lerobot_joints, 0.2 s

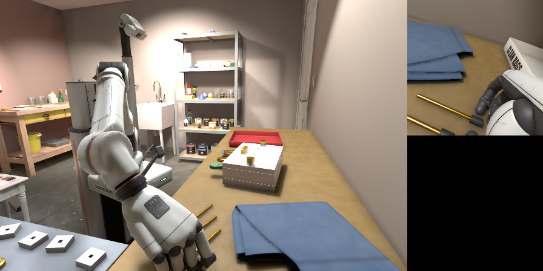R joints 40 33 85 31 52 -71, 667 -326 -1, 3 24 -97, 99 -11 0, 19, tips 24 38 155, 24 94 156, 9 62 97, -14 58 85, -31 57 77. Torso joints 375. Base. Camera 931 -649 385, -54 81 -24, 84 55 -2
{"j1.pos": 40.2, "j2.pos": 32.9, "j3.pos": 84.5, "j4.pos": 30.7, "j5.pos": 52.4, "j6.pos": -70.6, "grip.pos": 14, "thumb_x.pos": 23.8, "thumb_y.pos": 37.6, "thumb_z.pos": 154.9, "index_x.pos": 24.1, "index_y.pos": 94.3, "index_z.pos": 156.1, "middle_x.pos": 9.3, "middle_y.pos": 61.6, "middle_z.pos": 96.9, "ring_x.pos": -14.1, "ring_y.pos": 57.7, "ring_z.pos": 84.9, "little_x.pos": -30.9, "little_y.pos": 56.7, "little_z.pos": 76.8, "t1.pos": 375.3, "forward.pos": 0.0, "left.pos": 0.0, "turn_left.pos": 0.0}

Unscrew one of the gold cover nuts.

{"j1.pos": 40.2, "j2.pos": 32.9, "j3.pos": 84.5, "j4.pos": 30.8, "j5.pos": 52.4, "j6.pos": -70.6, "grip.pos": 15, "thumb_x.pos": 23.7, "thumb_y.pos": 37.1, "thumb_z.pos": 154.4, "index_x.pos": 23.7, "index_y.pos": 96.3, "index_z.pos": 155.8, "middle_x.pos": 9.3, "middle_y.pos": 61.6, "middle_z.pos": 103.9, "ring_x.pos": -14.2, "ring_y.pos": 57.7, "ring_z.pos": 88.9, "little_x.pos": -30.4, "little_y.pos": 57.3, "little_z.pos": 78.3, "t1.pos": 375.3, "forward.pos": 0.0, "left.pos": -0.1, "turn_left.pos": 0.0}
